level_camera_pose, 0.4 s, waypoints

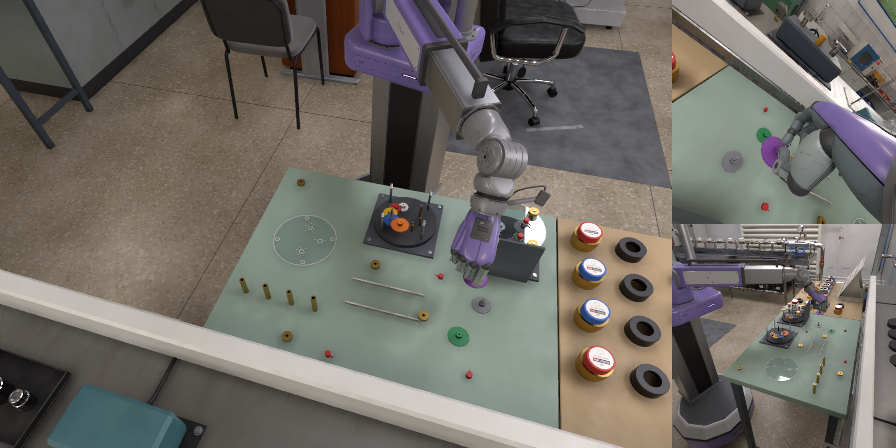R 246 732 465, 1 100 0, -38 0 -92, 0, tips 17 38 103, 20 55 104, 6 33 76, -8 29 69, -17 31 61. Base. Camera 852, -3 77 63, 100 4 0
R561683366501600500462500408000t500500500i500500500m500500500r500500500l500500500 B500500500

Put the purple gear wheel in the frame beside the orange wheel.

R547683395500600500415500448000t501503499i499498498m500500501r500500499l501500500
